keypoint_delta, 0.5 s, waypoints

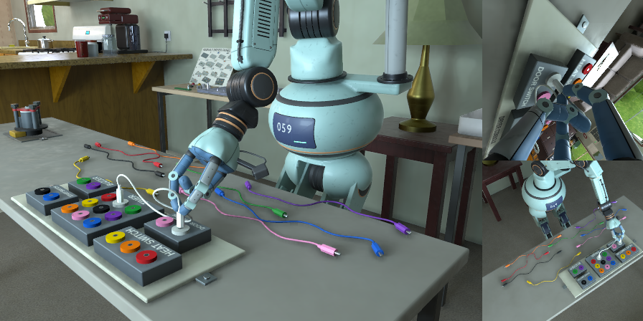R -100 283 677, -47 74 -47, -54 -67 -52, 16, tips 0 29 102, 9 4 145, -8 4 145. Base. Camera 1068, 0 28 96, 100 1 0

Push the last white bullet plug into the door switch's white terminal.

R501510501492490492507510507t500499499i486498493m514498493 B500500500
